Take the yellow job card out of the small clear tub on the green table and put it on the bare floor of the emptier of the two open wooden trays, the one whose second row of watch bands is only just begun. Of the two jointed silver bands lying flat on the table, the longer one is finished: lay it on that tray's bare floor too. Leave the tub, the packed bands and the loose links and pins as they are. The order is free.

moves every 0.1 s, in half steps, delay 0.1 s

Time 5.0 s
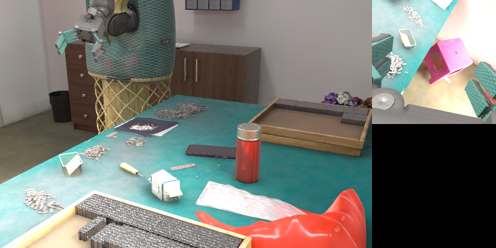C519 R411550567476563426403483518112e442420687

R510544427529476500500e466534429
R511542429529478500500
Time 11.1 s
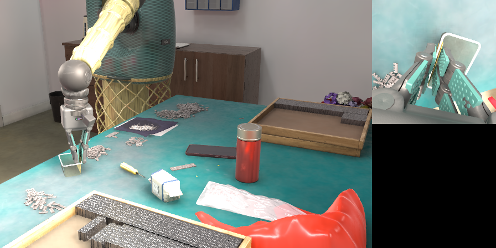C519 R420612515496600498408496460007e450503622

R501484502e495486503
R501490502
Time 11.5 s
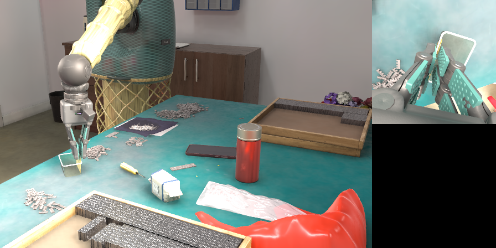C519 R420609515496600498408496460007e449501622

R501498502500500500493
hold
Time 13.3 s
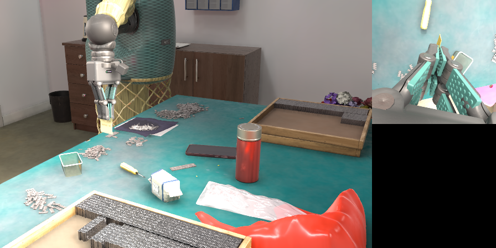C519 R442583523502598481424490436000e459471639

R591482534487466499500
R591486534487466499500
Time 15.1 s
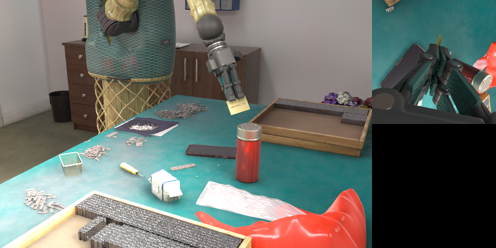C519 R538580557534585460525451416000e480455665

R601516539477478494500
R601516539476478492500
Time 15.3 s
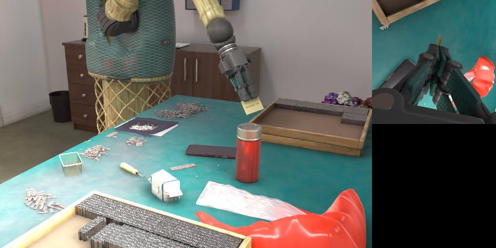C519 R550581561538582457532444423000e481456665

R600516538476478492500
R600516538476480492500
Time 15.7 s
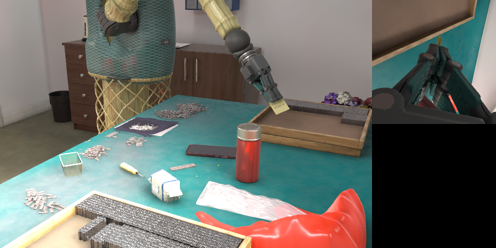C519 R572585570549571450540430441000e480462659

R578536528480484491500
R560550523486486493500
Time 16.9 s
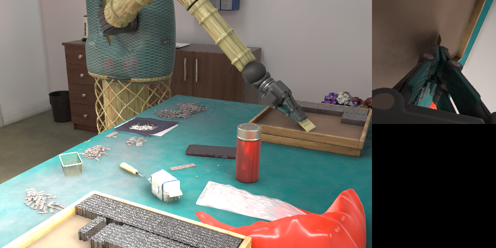C519 R595605578562557446543418463000e480488642

hold
hold
hold
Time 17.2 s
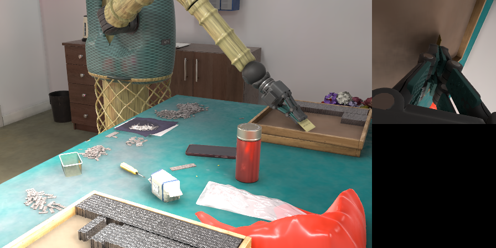C519 R595605578562557446543418463000e480488642

R500500500
hold
hold
R500500500500500500510
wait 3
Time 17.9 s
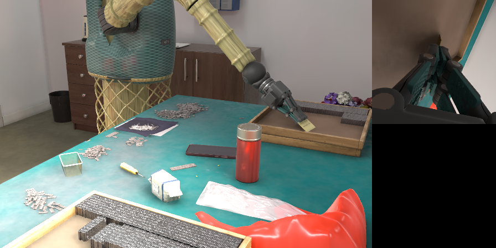C519 R595605578562557446543418463000e480488641

hold
hold
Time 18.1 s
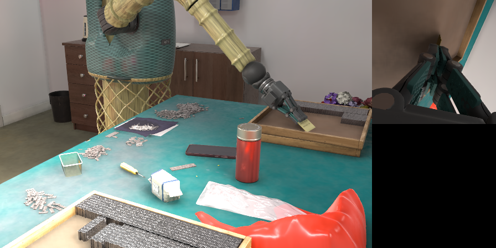C519 R595605578562557446543418463007e480488641

hold
hold
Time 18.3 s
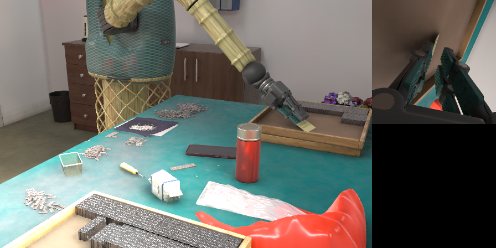C519 R595605578562557446543418463016e480488641

R495500503
R488500510
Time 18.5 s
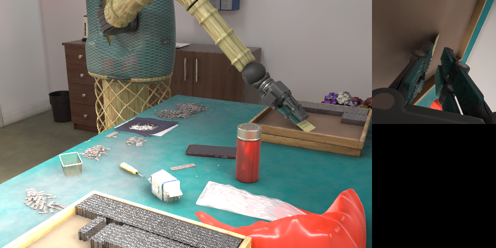C519 R595605578562557446543418463016e480488641

R484500515
R482500516
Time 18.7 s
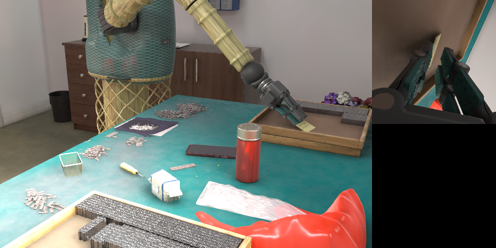C519 R593605579562557446543418463016e479488641

R478492514504502502500
R473478510506504506500
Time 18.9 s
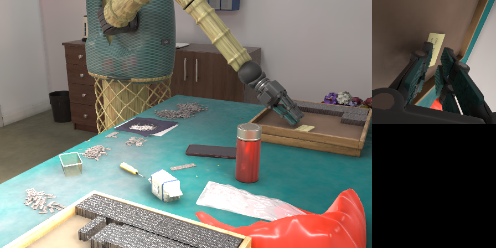C519 R591606581562557446543418462016e477487640

R462456500511506510500
R446440494519510514500
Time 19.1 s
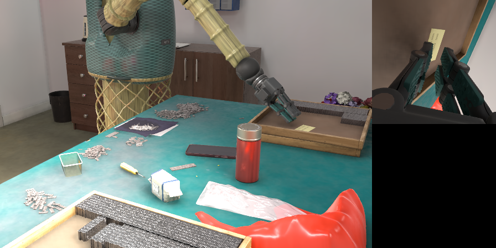C519 R588603582559560447544420459016e477482642

R430438476520514516500
R419456459519514514500
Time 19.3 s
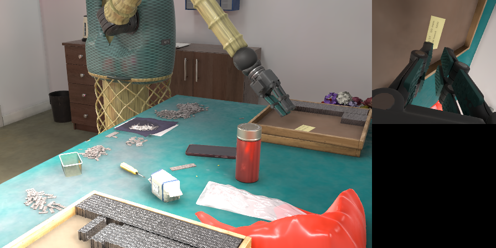C519 R581596580554567449547426452016e478473649

R415478445519514514500
R412494438516512514500
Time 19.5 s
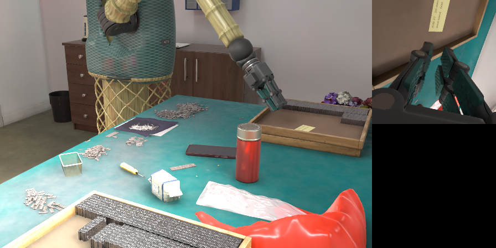C519 R572592575548573451547432444016e480465656

R417496437513510513540
R414500436515510512540
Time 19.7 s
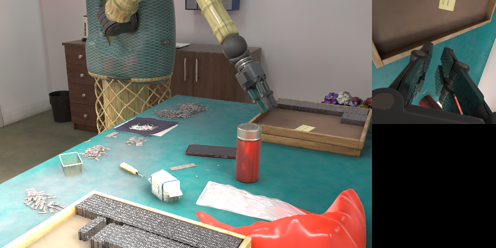C519 R562592569543578454548437439016e482462660

R412502438516512514538
R412502438514512515500
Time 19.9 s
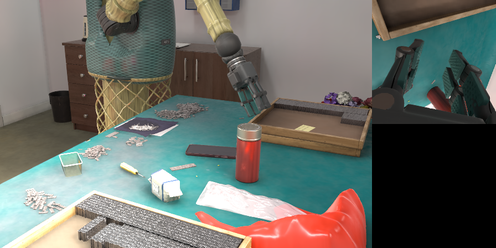C519 R550592560536583458548445432059e486463662

R416502440513510513500
R414504441514510510500
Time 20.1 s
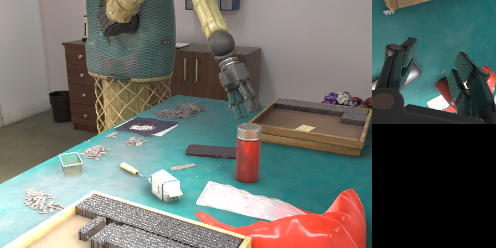C519 R543592555532586460548449428058e487464663

R413510439515510512500
R415514438513510513500
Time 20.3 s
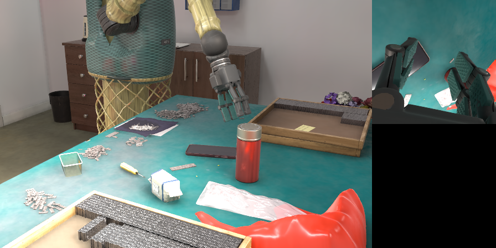C519 R533592549528589464547455424058e487467661

R417520442513510513500
R416524443512510511500
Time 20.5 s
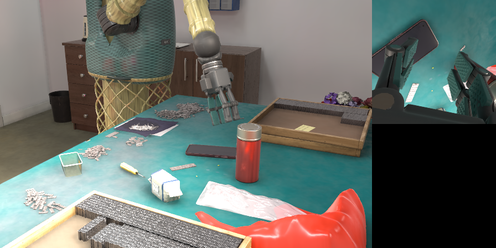C519 R522595541521593470546463419058e488474655

R416530443514510510500
R417532442514510510500
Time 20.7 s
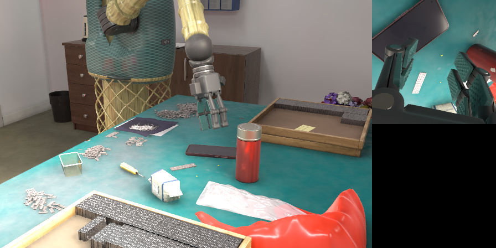C519 R515597536517595473544468416058e487476653

R421532444512510511500
R424530449511510510500
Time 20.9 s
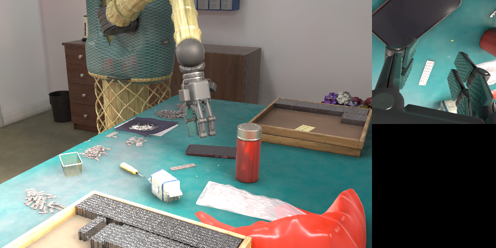C519 R506601529513597478542474413058e485483647

R438524459510506508500e472550456
R456516472506504506500e476534470
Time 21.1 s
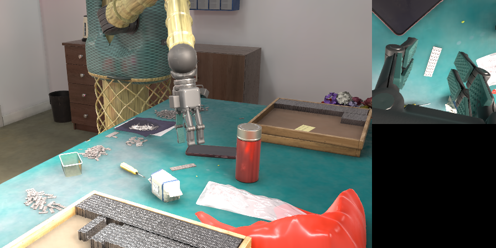C519 R498604524508598482540480411058e482490642

R478508484502504503500e487520484
hold
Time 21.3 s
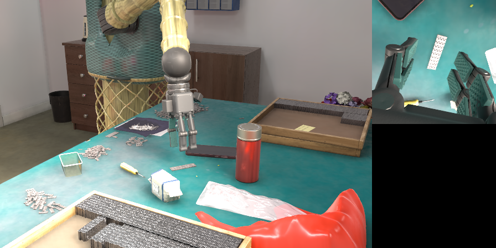C519 R493606521507598484539482410058e479494639

hold
hold
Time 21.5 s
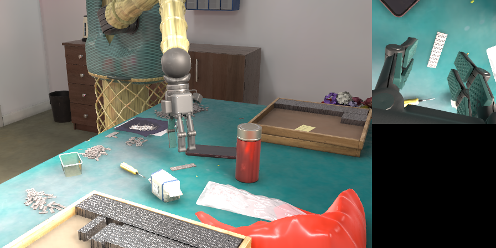C519 R493606521506598484539483410058e479495638

hold
R503510498507500503471
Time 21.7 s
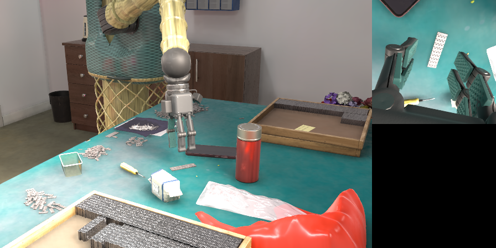C519 R493606521506598484539482410058e479495638

R509520492512500504500e506558484
R515534486519500507500e503594475
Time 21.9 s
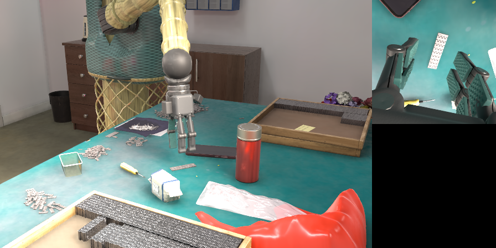C519 R494608520504599488539487409038e479501636

R517542486522498508500e487608465
R511538491516498506500
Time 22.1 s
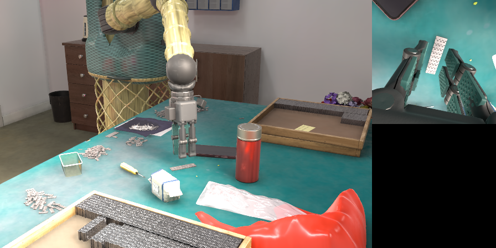C519 R495611519502600494539494408029e479506635

R505526497507500503500
R503518501
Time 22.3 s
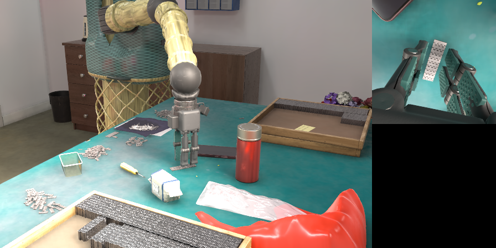C519 R496615518500600500540500408029e477517631

R503516501
R500514500
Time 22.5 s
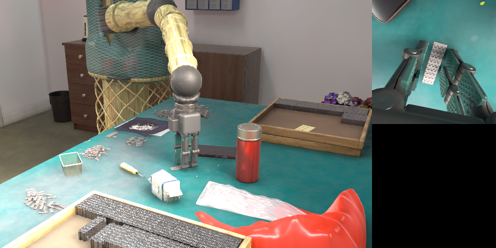C519 R497617518500600500540500408029e477520630

R500512500
R501508502500500500484
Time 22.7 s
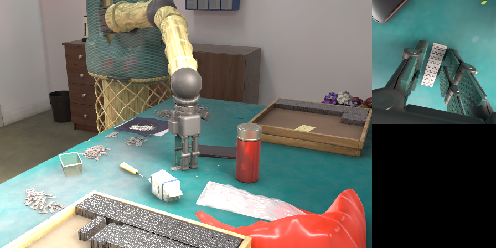C519 R497618518500600500540500408029e477521630

hold
hold
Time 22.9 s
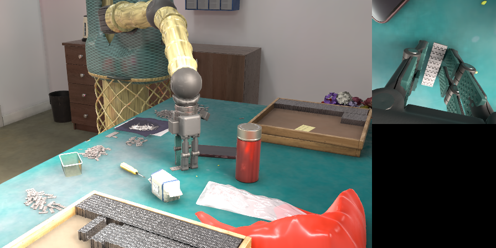C519 R496618518500600500540500408026e476522630

hold
R500506500
R499498498499500498493
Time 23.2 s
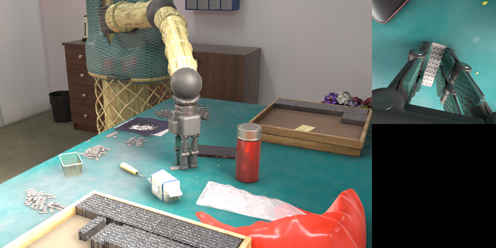C519 R496618518500600500540500408020e476522630

R499488498496500498500
R494468499493500497500
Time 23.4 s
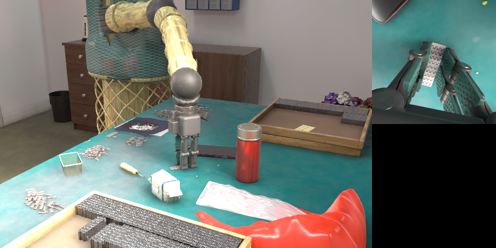C519 R496618518500600500540500408020e476521630

R493446500491500497500
R493440500489500498500
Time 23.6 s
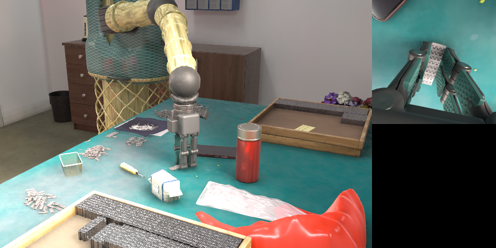C519 R496616517501600498540497408020e477517631

R493450497492500498500
R496474498
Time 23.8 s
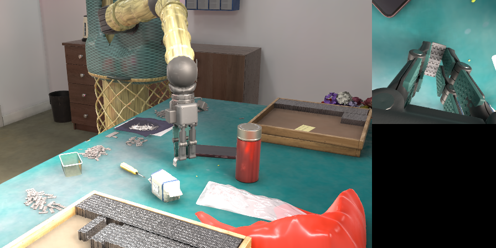C519 R495609517503600493540493408020e479510633

R499492498
hold
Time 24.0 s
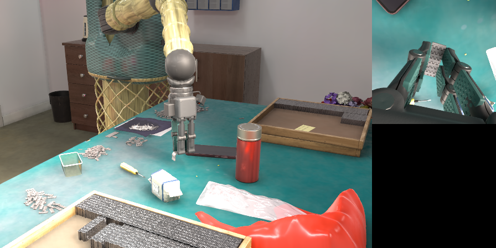C519 R495606517503600492540492409020e479507634

hold
hold
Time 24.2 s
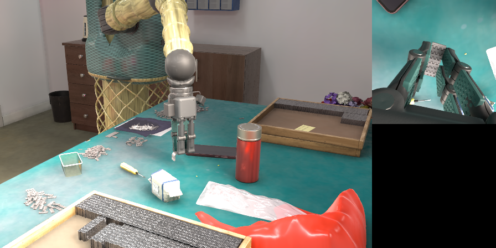C519 R495606517503600492540492409020e479507634

hold
R501498502
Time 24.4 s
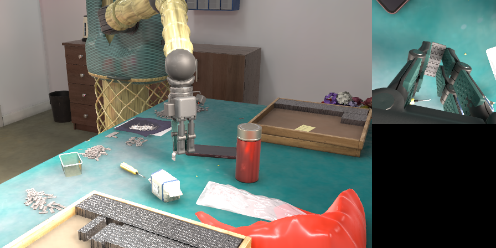C519 R495606517503600492540492409020e479507634

R502498503
R502496503
hold
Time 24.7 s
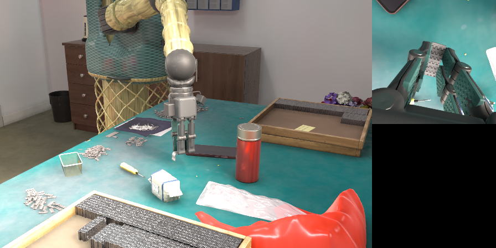C519 R495606517503600492540492409020e479507634

hold
hold
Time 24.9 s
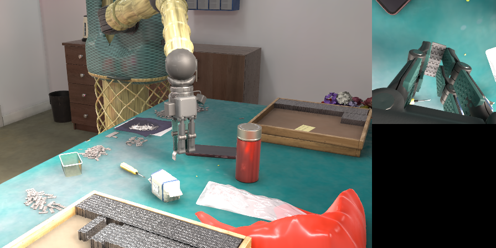C519 R495606517503600492540492409020e479507634

R517492515496500498500
R537484531493500497500
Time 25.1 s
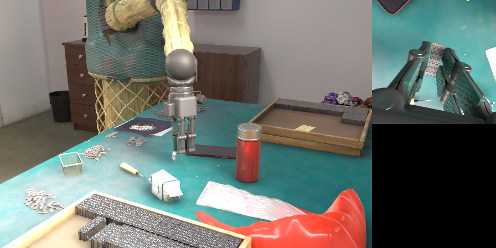C519 R495606517503600492540491409020e479507634

R559470550491500494500e540438548
R574464564488500493500e546426561
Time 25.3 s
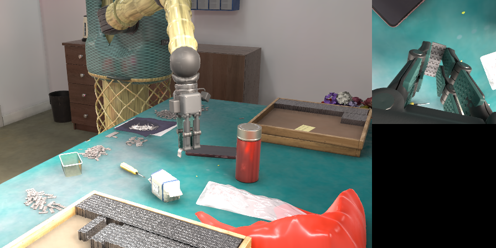C519 R500604521505599489539488409020e482503637

R580462570488500493500
R580466570490500492500
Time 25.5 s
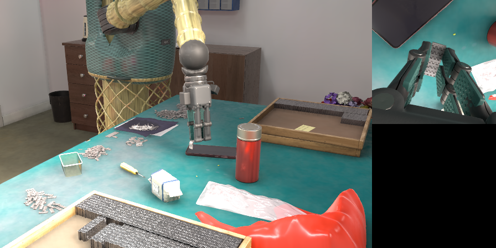C519 R509600528508598484539482410020e487494644

R582468568490500492500
R582472568491500494500
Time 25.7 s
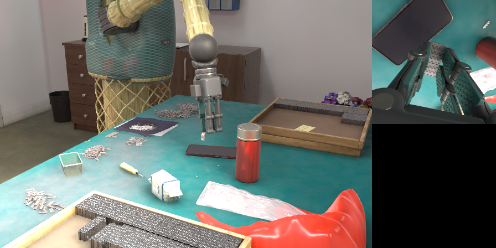C519 R518597536511597480538477410020e493488652

R583476570495500496500
R584480572500500496500
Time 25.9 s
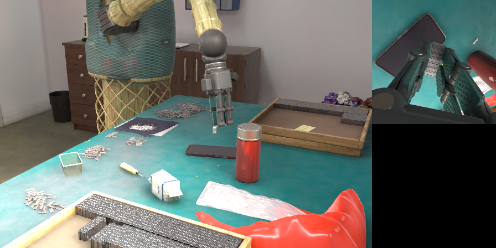C519 R527594543513596477538473411020e498483659

R584488572503500498500
R584494572506498501500e537496554
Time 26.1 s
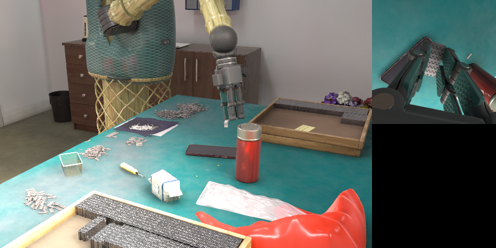C519 R536592551515596477537473411020e503480666

R584500572507498503500e537504550
R583500573508500502500
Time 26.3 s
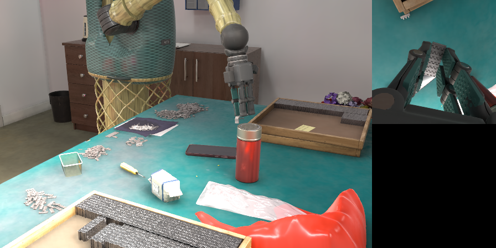C519 R546591558514597479538475411020e507480672

R583502573511500502500
R584502572511500502500
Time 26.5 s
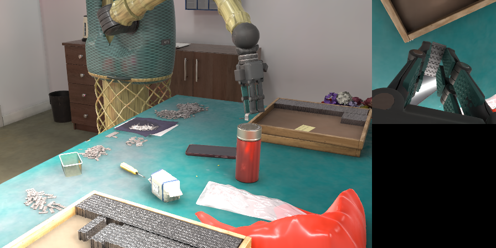C519 R555592566513598482538478410020e511481678

R584508572509500503500
R581512571510498505500
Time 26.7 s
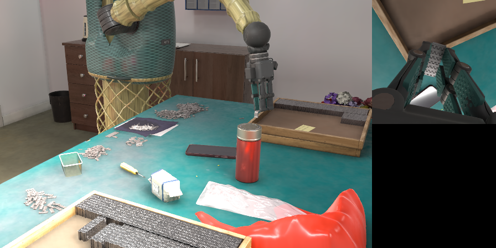C519 R564592574512598486538482409020e515483682

R573524565513498509500
R561536554515500512500
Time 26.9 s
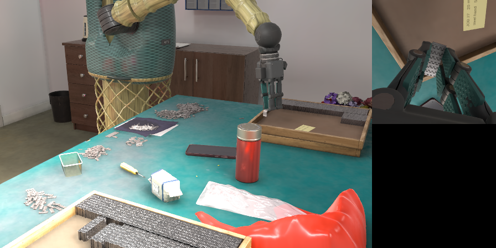C519 R573593581509599490539487409020e519487686

R550544544515500512500
R545542537512500511500
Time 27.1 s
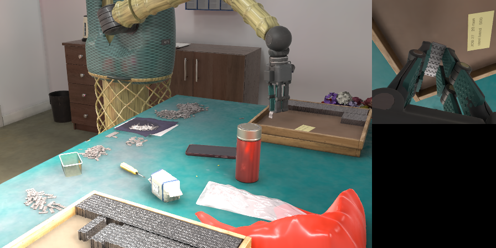C519 R579598587504600495540494408020e522493687

R536538527507500507500
R528534518
